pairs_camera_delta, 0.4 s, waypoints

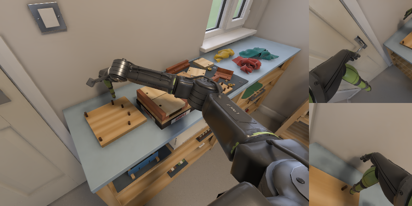R -226 -76 681, -17 54 82, -59 -72 35, 96, tips 15 -12 123, 24 106 124, 7 106 125, -10 40 66, -21 39 59. L -499 19 263, 0 73 69, 45 61 -65, 96, tips 15 12 123, 21 -106 124, 4 -106 125, -13 -107 122, -28 -104 102. Base. Camera 513, 0 -73 -69

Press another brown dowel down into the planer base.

R: position x=-18 y=+4 z=+15 rotation rx=+0.1 ry=-0.4 rz=-0.3 thumb thumb_x=+0 thumb_y=+0 thumb_z=+0 middle middle_x=+0 middle_y=+0 middle_z=+0 ring ring_x=+0 ring_y=+0 ring_z=+0 little little_x=+0 little_y=+0 little_z=+0 | L: position x=+0 y=+0 z=+0 rotation rx=+0.0 ry=+0.0 rz=+0.0 | base forward=+0 left=+0 turn_left=+0.0
